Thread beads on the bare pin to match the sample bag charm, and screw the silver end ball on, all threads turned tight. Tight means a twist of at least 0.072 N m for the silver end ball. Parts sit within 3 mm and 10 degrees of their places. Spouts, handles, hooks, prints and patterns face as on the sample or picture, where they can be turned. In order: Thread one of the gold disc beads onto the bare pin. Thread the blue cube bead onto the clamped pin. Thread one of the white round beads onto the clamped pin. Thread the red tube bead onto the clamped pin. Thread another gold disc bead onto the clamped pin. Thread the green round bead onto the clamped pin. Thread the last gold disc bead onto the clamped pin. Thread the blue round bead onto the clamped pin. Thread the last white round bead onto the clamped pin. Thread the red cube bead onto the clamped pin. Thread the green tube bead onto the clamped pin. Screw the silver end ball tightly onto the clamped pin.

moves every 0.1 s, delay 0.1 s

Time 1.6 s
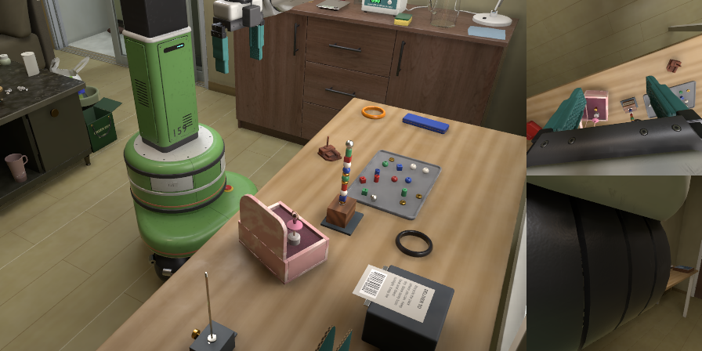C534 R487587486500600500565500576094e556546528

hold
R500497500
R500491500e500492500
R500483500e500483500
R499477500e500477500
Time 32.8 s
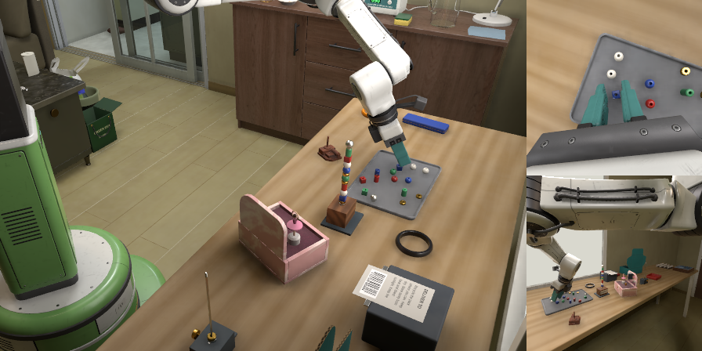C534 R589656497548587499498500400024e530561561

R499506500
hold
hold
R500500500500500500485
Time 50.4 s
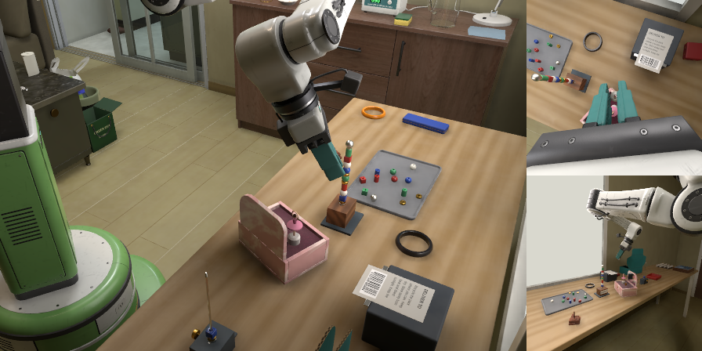C534 R526604406549587500500500400015e529534477

R458495462e475503457
R458497462e472505457
R458498462e469505458
R458499462e466506459
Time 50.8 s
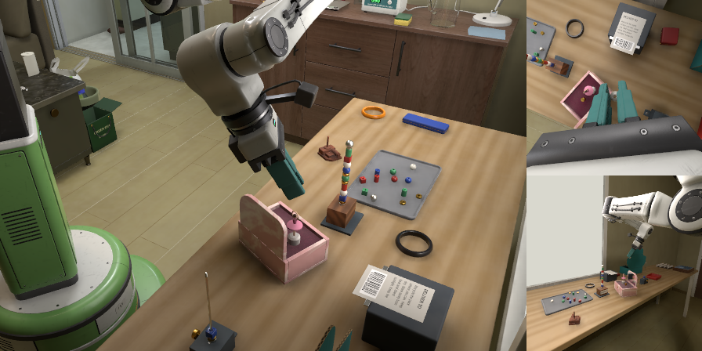C534 R508602390549587500500500400015e518536458

R458499462e463505461
R459500462
R460503463
R464508467
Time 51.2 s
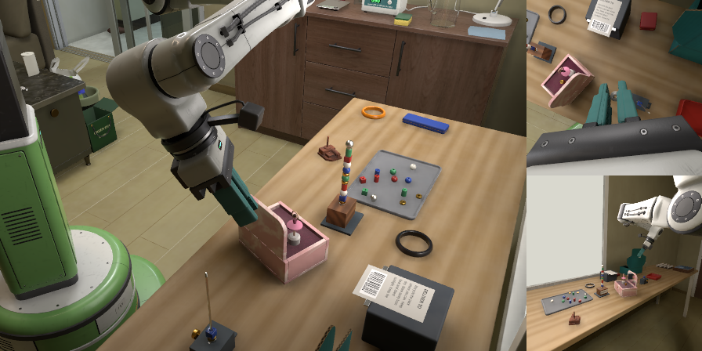C534 R491602374548587500500500400015e501539443

R471513474
R483515484
R492513493
R498508498
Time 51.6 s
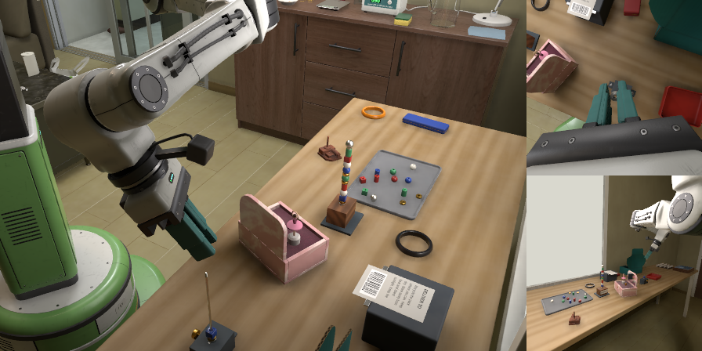C534 R480607364549587500500500400015e491545436

hold
hold
hold
R504501499
R507504498e501499501
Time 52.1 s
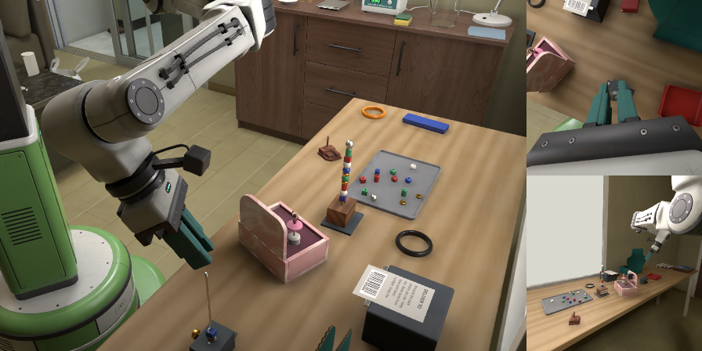C534 R480609364549587500499500400015e491545436

R507507498
R504509499
R502510499
R501511500
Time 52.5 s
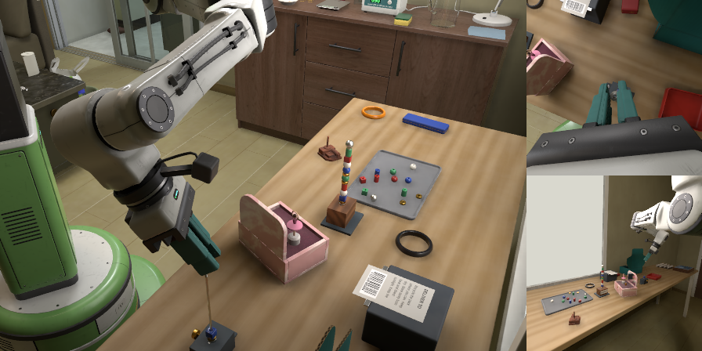C534 R483613363549587500499500400015e491547436

R500515500
R500521500
R500528500
R500533500
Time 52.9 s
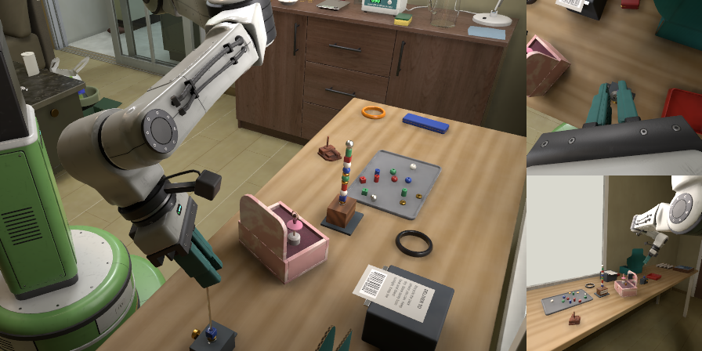C534 R483619363549587500499500400015e491552435

R500535500e496519498
R500535500e495518498
R500534500e494519498
R499531500e494517499
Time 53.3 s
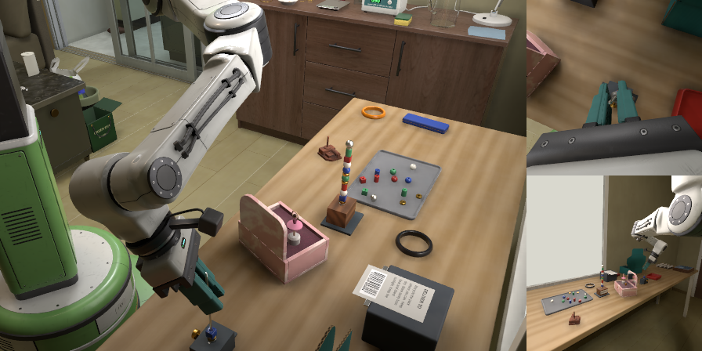C534 R483636363549587500499500400015e489560434

R499524500
R500516500
R500507500
hold
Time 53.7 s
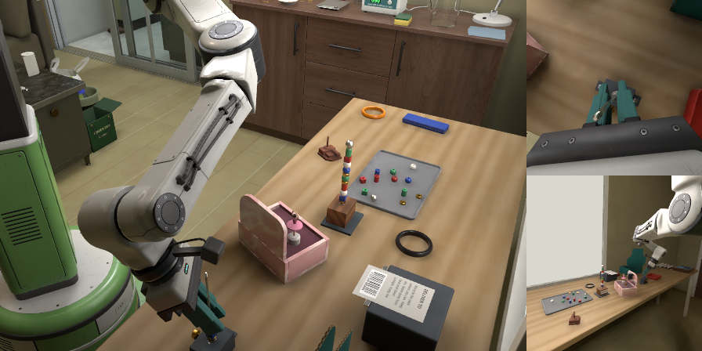C534 R483643363549587500499500400015e487564434

hold
hold
R500499500500500500510
R500499500500500500509
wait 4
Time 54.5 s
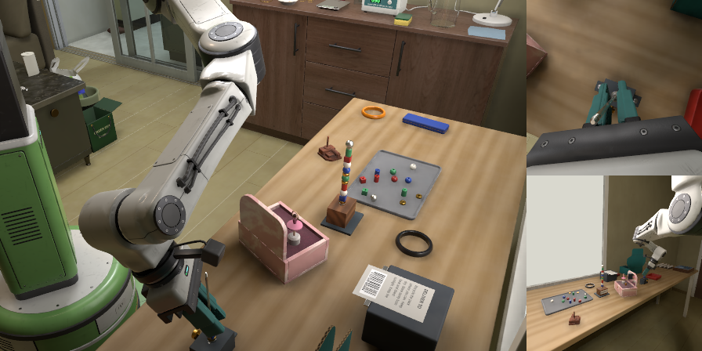C534 R483643363549587500499500400015e487564434

hold
hold
R500497500
R500491500
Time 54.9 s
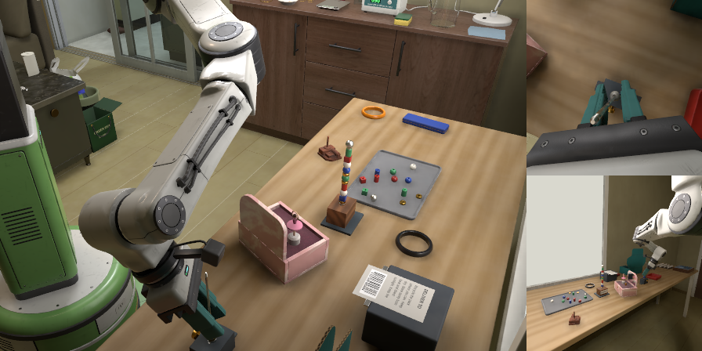C534 R483643363549587500499500400024e487564434

R500479500
R500467500
R500455500e508472502
R500447500e506468501
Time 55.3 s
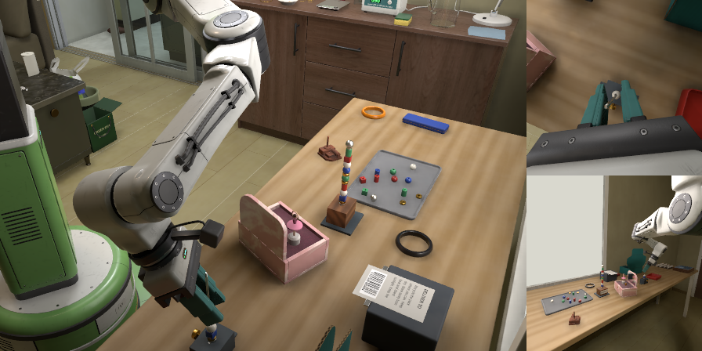C534 R483630363548587499499500400024e490557435

R502445502e507469503
R503447504e508471505
R511457512501501500494e516473511
R525468525e532476523
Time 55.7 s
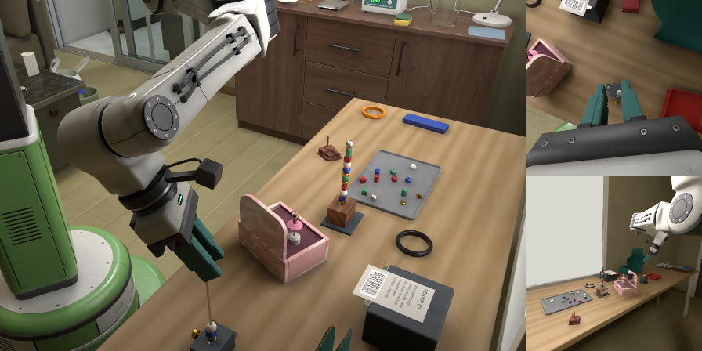C534 R485609365549587499499500400024e495544438

R536481535500501500500e542482531
R540489540e545486538
R540494541500501500500e542489540
R540496541501501500500e538490541
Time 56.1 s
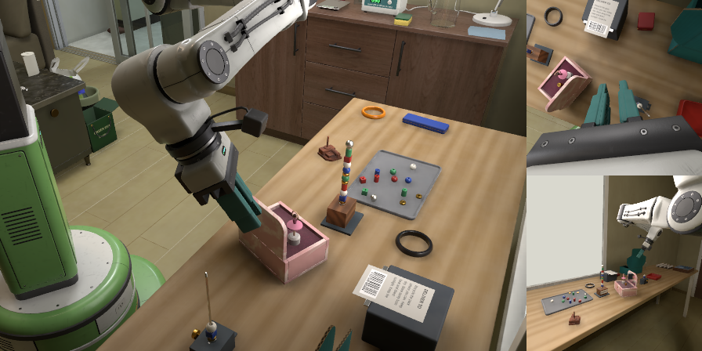C534 R501603381549587498497499400018e513537453

R540497541501501500500e535491543
R540497541e532491545
R541498541500501500500e529492547
R540499541e526492549
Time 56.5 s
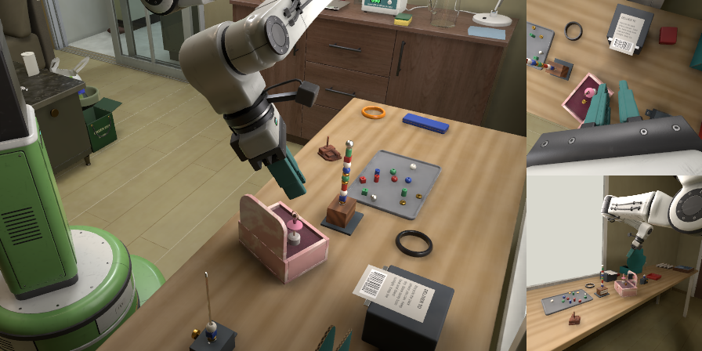C534 R520602401549587497495500400018e526534471

R540499542501501500500
R540500542501502500500
R540502542
R540503542500501500500e513497550
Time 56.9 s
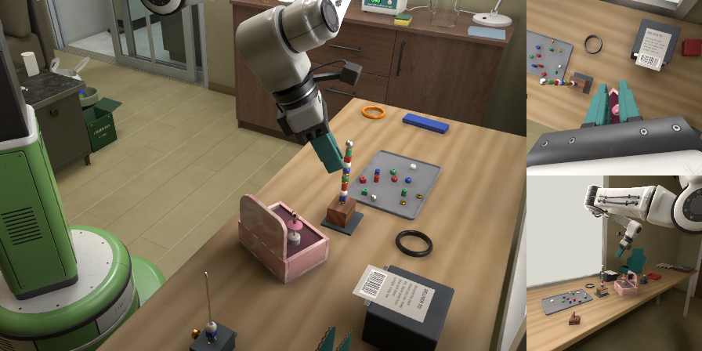C534 R537603418549587497493500400018e535532493

R539505541500501500500e510497551
R539507542500501500500e507499549
R538510542500501500500
R536513542500501500500
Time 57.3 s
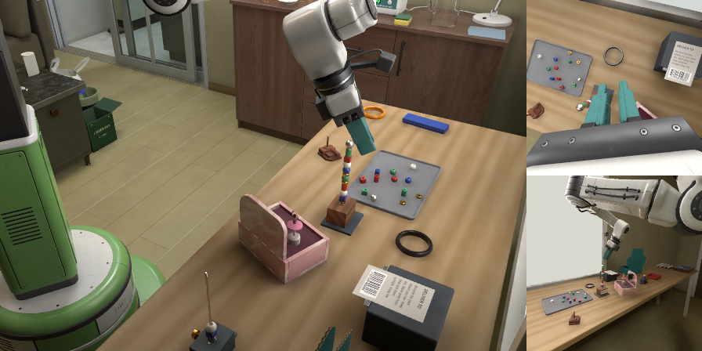C534 R551605434549587496492500400018e539532514

R533517543500501500500
R530521544500502500500e498508545
R526526544
R522530544500501500500
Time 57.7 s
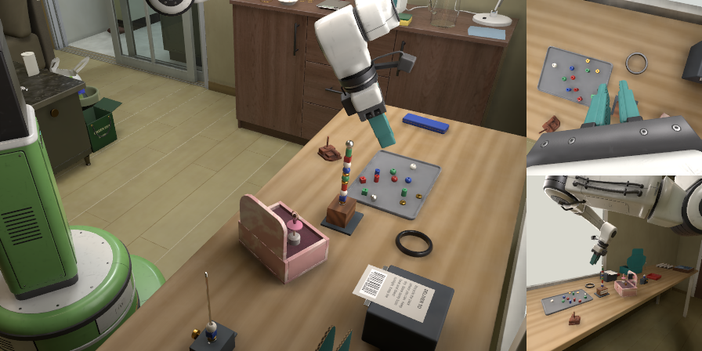C534 R565616454548587495489500401018e538536533

R517534543500501500500
R514536542500502500500
R510539540e492518533
R507541539500501500500e492518528
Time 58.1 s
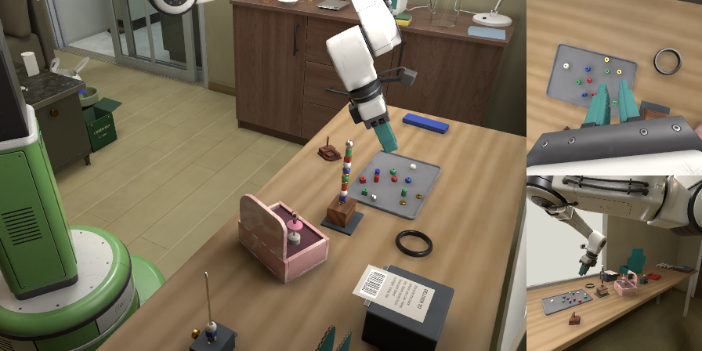C534 R570632472548587494487500401018e535544549

R504540535500501500500
R502539528
R501533518
R501524508
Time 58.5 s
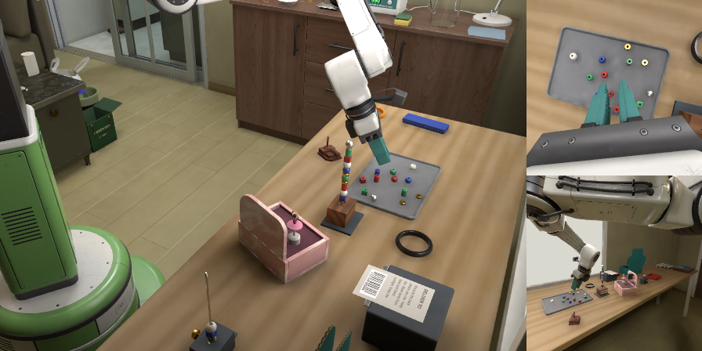C534 R571646481548588493486500401018e533553557

R500513503
R500505500
R500500500
hold
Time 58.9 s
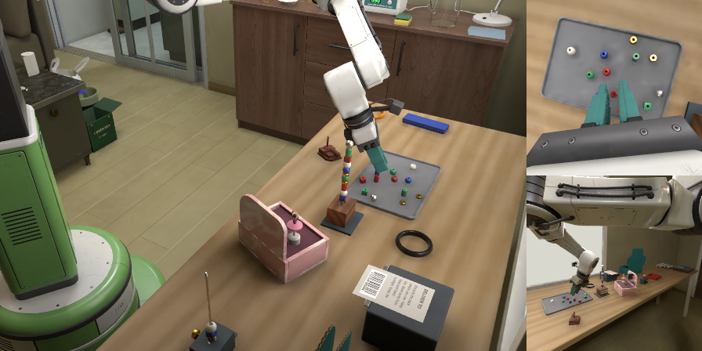C534 R572649482548588493486500401018e533556557

hold
R500503501
R500508502
R500515503
R500519503
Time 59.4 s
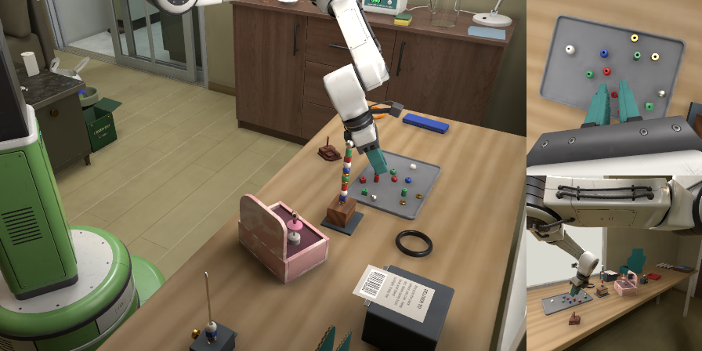C534 R572654483548588493486500401018e533558557

R500518502
R500512501
R500506500
hold
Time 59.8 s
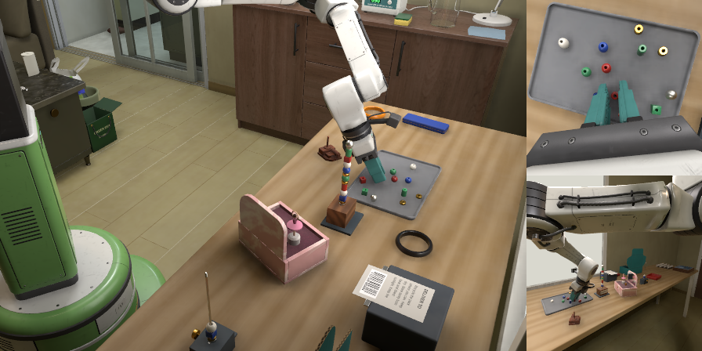C534 R572658484548587493486500401018e532562556

hold
R500500500500501500491
hold
hold
R499499500
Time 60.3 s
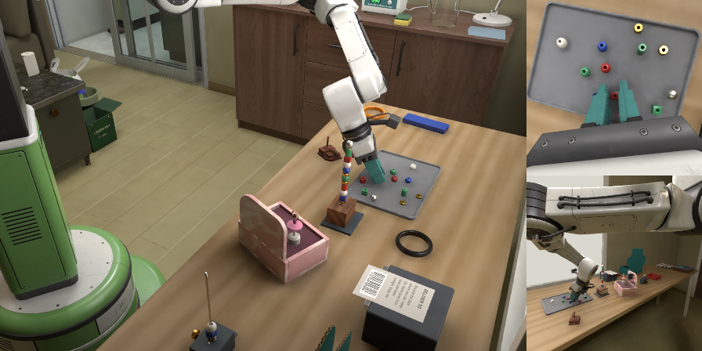C534 R572658484548587493486500401016e532562557

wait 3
R500500500500500500497
hold
hold
R500493500
